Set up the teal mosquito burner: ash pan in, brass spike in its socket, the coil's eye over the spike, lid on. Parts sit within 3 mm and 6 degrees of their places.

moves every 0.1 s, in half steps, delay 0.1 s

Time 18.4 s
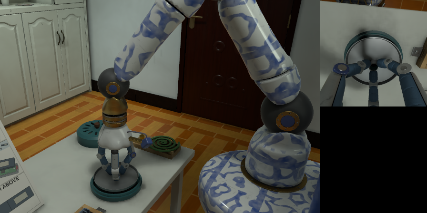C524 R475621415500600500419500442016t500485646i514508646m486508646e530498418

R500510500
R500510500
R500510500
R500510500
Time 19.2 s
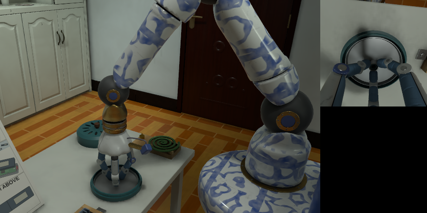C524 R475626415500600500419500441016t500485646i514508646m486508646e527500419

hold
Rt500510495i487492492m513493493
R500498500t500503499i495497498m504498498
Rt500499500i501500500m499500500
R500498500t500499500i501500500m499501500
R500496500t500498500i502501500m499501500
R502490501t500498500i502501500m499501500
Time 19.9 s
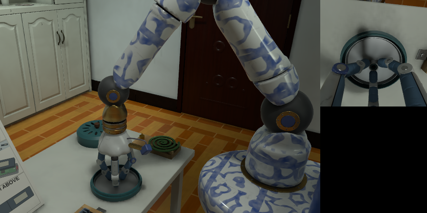C524 R475626415500600500419500441020t500482647i516509647m484509647e527500419

R502482501t500494500i505503500m495503500
R501472502t500489500i509506500m491506500
R502456515t500490500i509506500m491506500
R507446531t500493500m493504500
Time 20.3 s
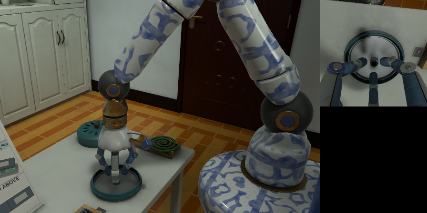C524 R475621416500600500419500442034t500474647i522512647m479512646e530499419

R515450555
R519462573
R520476584
R522484586
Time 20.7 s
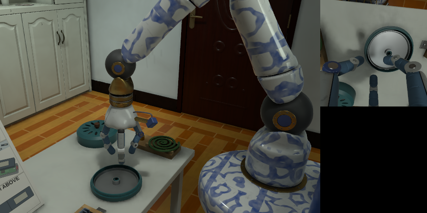C524 R478612428499600500419500442045t500470647i527515647m474515647e538494421

R521492588
R523496589
R523500589
R521500588
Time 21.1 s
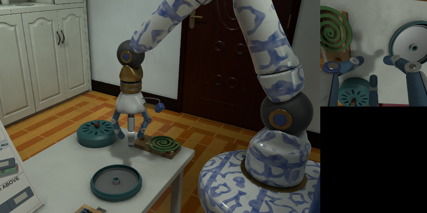C524 R483610446500600500419500442045t500470647i527515647m474515647e542494427

R522500586
R522502584
R519508575
R515512559
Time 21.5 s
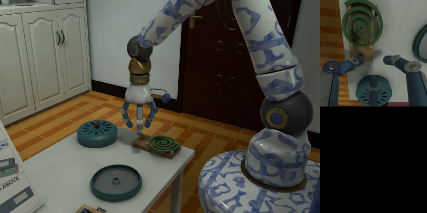C524 R488611464500600500419500442045t500470647i527515647m474515647e543495434

R508516534
R503514518
R500510506
hold
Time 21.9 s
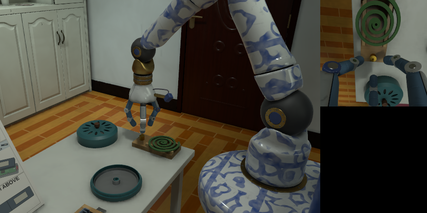C524 R489614471500600500419500441045t500470647i527515647m474515647e543498438

hold
hold
R500514500t500503500i497498500m502499500
R498528499t500505500i495497500m504498500
R498536499t500505500
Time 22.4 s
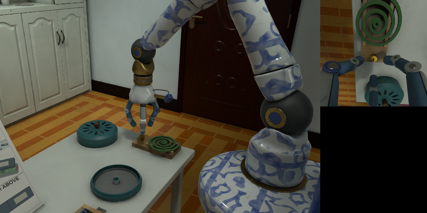C524 R489615471500600500419500442045t500470647i526515647m474515647e542498439

R500536500t500505500i495497500m504498500
R500530500t500505500i495497500m504498500
R500520500t500505500i495497500m504498500
Rt500505500i495497500m504498500
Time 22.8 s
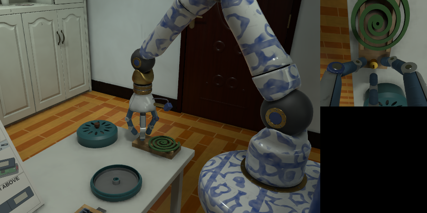C524 R489622471500600500419500442032t500477647i521512647m478513647e539501442

Rt500505500i495497500m504497500
R501500498t500505500i495497500m504497500
Rt500505500i495497500m504497500
Rt500505500i495497499m504498500
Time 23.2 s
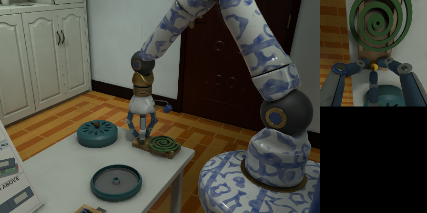C524 R489623471500600500419500442020t500483647i515509647m483510647e538502442

Rt500505500i494497499m505498500
Rt500501500i498499499m501500500
Rt500505497i492495495m507496496
Rt500510494i486491491m513492492
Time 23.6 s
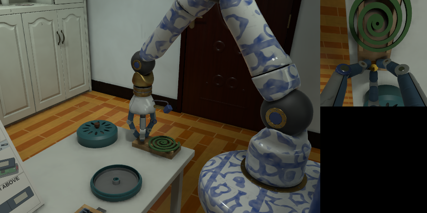C524 R489623471500600500419500442015t500485648i513507648m485509647e538501442

Rt500514493i482490489m517490490
Rt500511494i486492491m513492492
Rt500509496i489493494m511494494
hold
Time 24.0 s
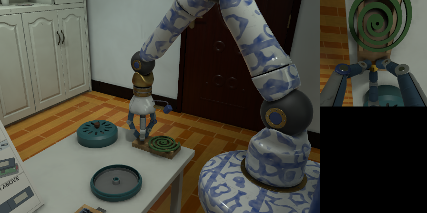C524 R489623470500600500419500442012t500486646i511507646m486508646e538502442

hold
R500490500
R500476500
R499456496
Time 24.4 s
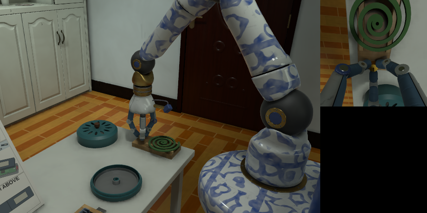C524 R489622470500600500419500442013t500486647i512507647m486508646e538501442

R496444484
R489448453
R482462423
R476478407
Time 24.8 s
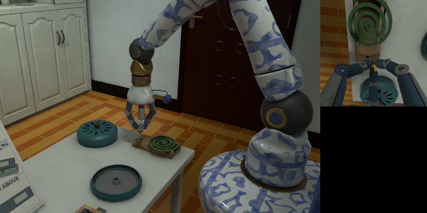C524 R487612464500600500419500442013t500486647i512507647m486508646e542497436

R478488403
R476496401
R476498401
R476500403
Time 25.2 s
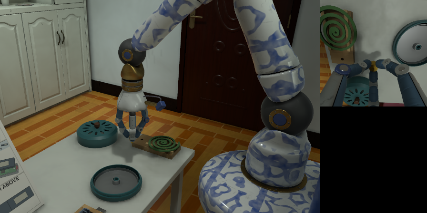C524 R482610444500600501419500442013t500486647i512507647m486508646e542494427

R478502403t500510495i488493493m511492494
R479508406t500509495i489493494m510493494
R478514414
R483520432
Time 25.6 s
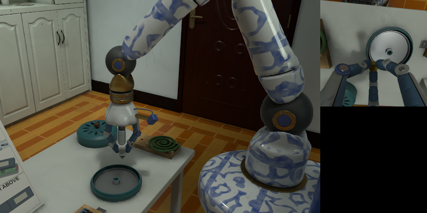C524 R477611424500600501419500442013t500486646i511507647m486508646e539494421

R488526450
R494526473
R497518491
R500510500
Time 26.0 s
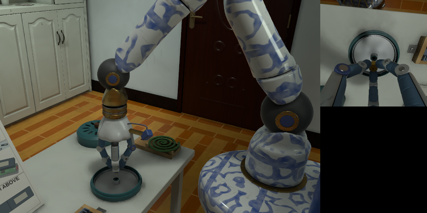C524 R475616415500600501419500442013t500486646i511506647m486507646e534496418

hold
hold
hold
R501502498
R501506498
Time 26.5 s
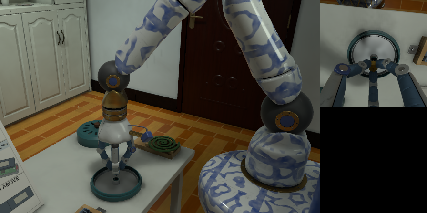C524 R475617415500600500419500442013t500486646i511506647m486507646e533496418

R501510498
R500510500
R500510500
R500510500
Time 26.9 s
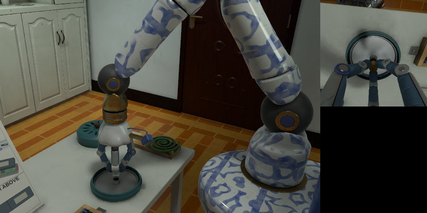C524 R475619415500600500419500442013t500486646i511506647m486507646e532497418

R500512500
R499512502
R499510502
R500510500
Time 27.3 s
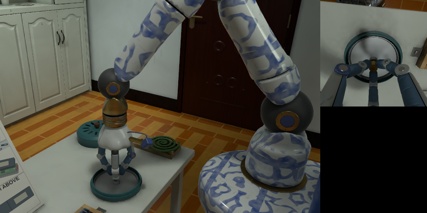C524 R475621415500600500419500441013t500486646i511506647m486507646e530498419

R500508500
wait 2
Rt500508497i491494496m508494496
R500498500t500503499i497498499m503498499
Rt500499500i501500500m499500500
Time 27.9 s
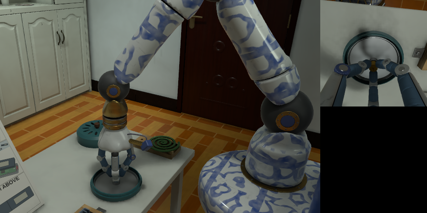C524 R475623415500600500419500441013t500486646i512506647m486507646e529499419

Rt500499500i501501500m499501500
R500496500t500498499i502501499m499501499
R502490501t500498499m498501499
R502482501t500494500i506504500m495503500
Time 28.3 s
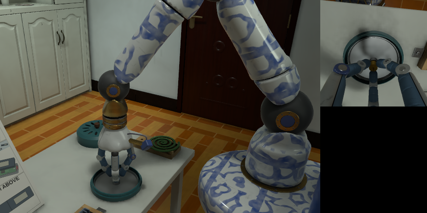C524 R475622415500600500419500441017t500484647i513507647m484508646e530499419

R502474501t500489500i511506500m490506500
R505460510t500485500i515509500m487508500
R516450522t500483500i516509500m484510500
R528458538t500482500i517510500m483510500
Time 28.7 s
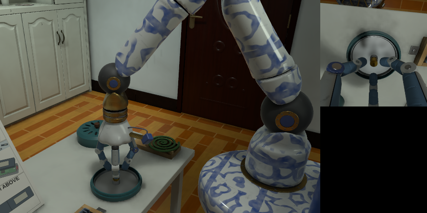C524 R475617416500600500419500442037t500473646i522513647m476513646e533496418

R537474551t500482500i516510500m483510500
R538488560t500482500i517510500m483510500
R540494560t500482500i517510500m483510500
R540496560t500482500i517509500m484510500
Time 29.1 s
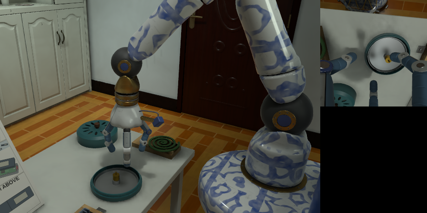C524 R482610425499600500419499442082t500451646i542524647m457525646e542492420

R540498560t500485500i513508499m488507500
R541500559
R542500559i504502500
R542500561
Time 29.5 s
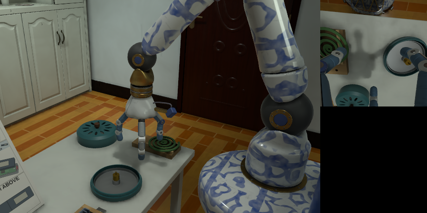C524 R491610438499600500419499442120t500432647i558534647m441534647e548490422

R540500560
R540504560
R541506559
R536512553
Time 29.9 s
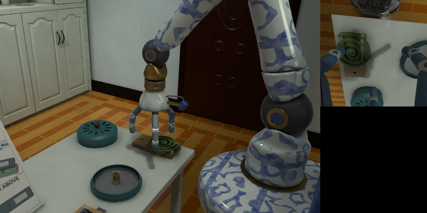C524 R500610450500600500419499441123t500431647i560534647m440535647e552490425

R531518543
R519520527
R509518513
R503512503
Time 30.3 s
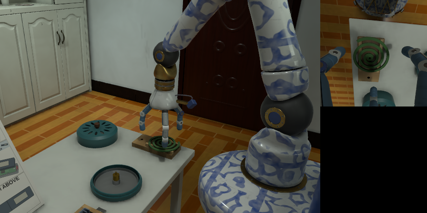C524 R506614459500600499419499442123t500431647i560534647m440535647e552490429

hold
hold
hold
R496512499t500508500i496498500m504497500
R494524498
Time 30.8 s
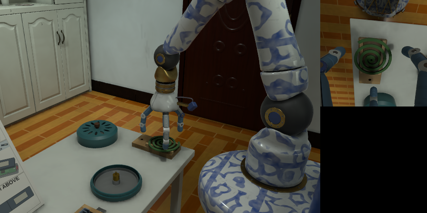C524 R506615459500600500419500442123t500431647i560534647m440535647e552491430

R496530499m505497500
R500528500t500501500i496498500m505498500
R500522500i496498500m505498500
R500516500i496498500m505497500
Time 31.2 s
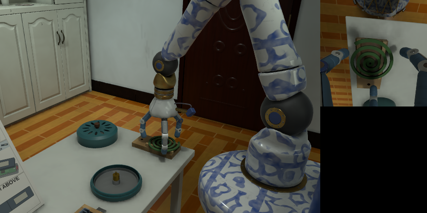C524 R506621459500600500419500441111t500438647i556532647m445532646e548493433

R500508500t500502500i496498500m505497500
Rt500503500i496498500m505497500
Rt500504500i496498500m505497500
Rt500504500i496498500m505497500
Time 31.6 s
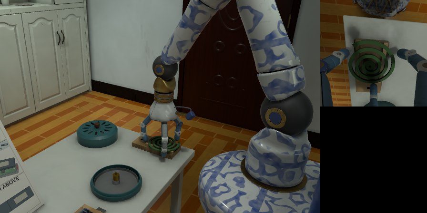C524 R506623459500600500419500441102t500439647i551530647m451529646e547494434

Ri496498500m505497500
Rt500503500i496498500m505497500
Rt500504500i496497500m505497500
Rt500499500i496497500m500500501
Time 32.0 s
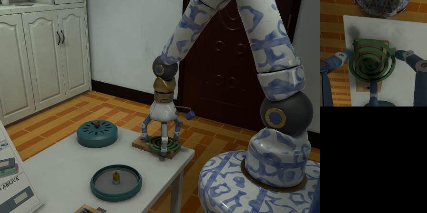C524 R506623459500600500419500441093t500443647i547528647m456526646e547494434

Rt500502500i497498500m503498500
Rt500506500i493496500m508495499
Rt500509500i492496500m510494499
Rt500508500
hold
Rm508494499
hold
R500490500
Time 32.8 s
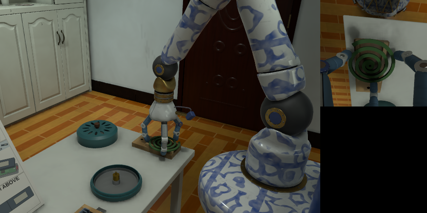C524 R506623459500600500419500441090t500443647i545526647m457525647e547494434

R499480498
R490466484
R477458466
R458460439
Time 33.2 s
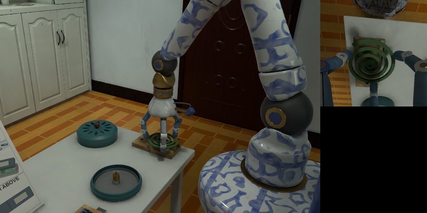C524 R504618457500600500419500442090t500443647i545527647m457525647e549492432

R445470420
R436484409
R433492406
R435498407
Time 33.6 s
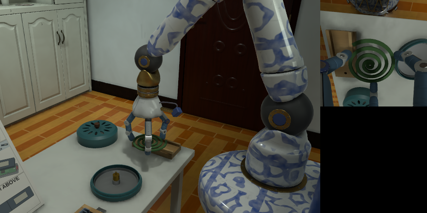C524 R492613441500600501419500442090t500443647i545527647m457525647e548491424

R436498407
R440500415
R448504423
R456510438
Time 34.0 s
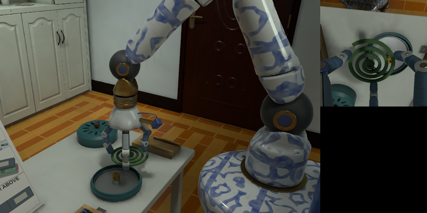C524 R481612424500600501419501442090t500443647i545527647m457525647e540493420

R468514455
R481516473i493495499m508493499
R493516489
R499510498
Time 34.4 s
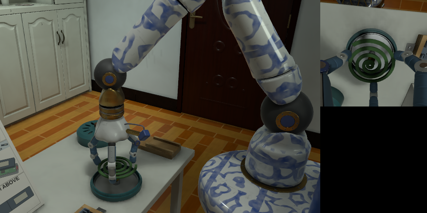C524 R473616414500600501419500442090t500443647i545526647m457525647e533496417

hold
hold
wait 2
R500504500
R500508500
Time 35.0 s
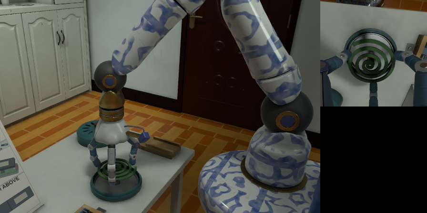C524 R473616414500600500419500442090t500443647i545526647m457525647e532497418

R500512500
R500512500
R500510500
R500510500
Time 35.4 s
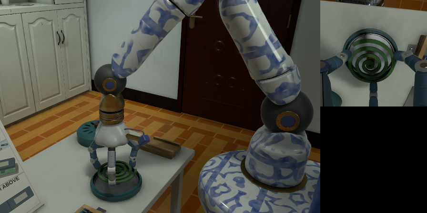C524 R473619414500600500419500441090t500443647i545526647m457525647e531498418

R500510500
R500510500
hold
R501502502
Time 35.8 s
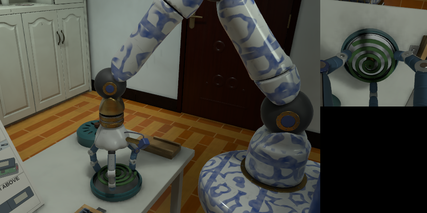C524 R473621414500600500419500441090t500443647i545526647m457525647e529499418

hold
R500500500
hold
hold
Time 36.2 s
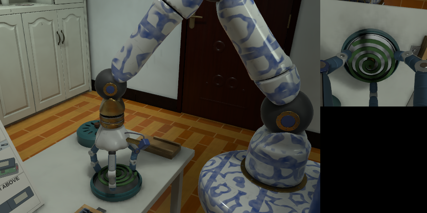C524 R473621414500600500419500442090t500443647i545526646m457525647e529499418

hold
Rt500504500i496497500m504496500
Rt500501500i499500500m501500500
Rt500499500i501500500m499500500
Rt500498500i502501500m499501500
Rt500498500i502501500m498501500
Rt500497500i502501500m498501500
Rt500494500i506504500m491505500
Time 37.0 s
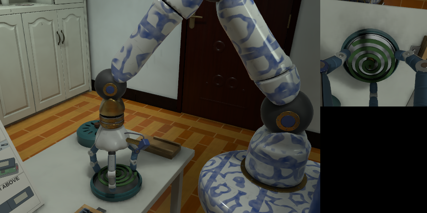C524 R473621414500600500419500442095t500441647i547527647m455526647e529499418

Rt500497500m492505500
Rt500499500
Rt500502500i502501500
hold
hold
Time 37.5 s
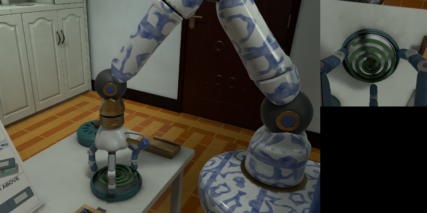C524 R473621414500600500419500442107t500439647i553531647m447531647e529499418

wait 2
R500488500t500506500i496497500m504498500
R499474502t500512500i491495500m509495500
R496456513t500512500i490494500m510494500
R489444530i490494500m510494500
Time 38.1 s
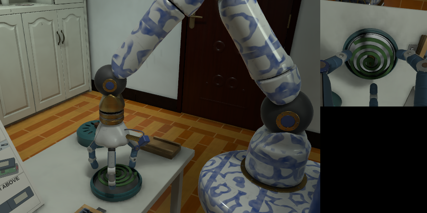C524 R473618414500600500419500442093t500447647i548528647m452528647e531498418

R482446551t500504500i490494500m510494500
R474454570t500503500i490494500m510494500
R468470582t500506500i490494500m510494500
R467480586t500510500i490494500m510494500
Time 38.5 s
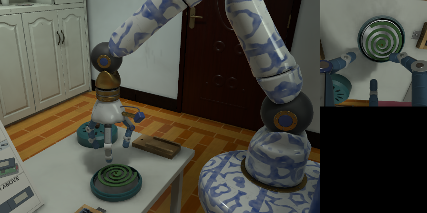C524 R469607426500600500419500442071t500453647i536521647m464521647e535496421

R467488588t500512500i495497500m505497500
R467494588t500512500i495497500m505497500
R466498590t500502499i496498499m504498499
R466498590t500504499i490495498m510494498
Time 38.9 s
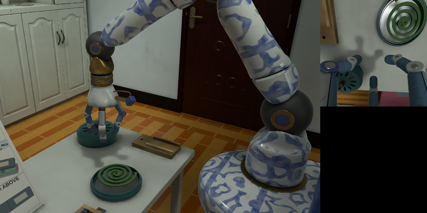C524 R462605444500600500419500442051t500466647i529516647m471517647e531500428

R467498588t500501500i499500500m501500500
R467500588t500505499i497498499m503498499
R467502588t500502501i504502501m496502501
R469504587
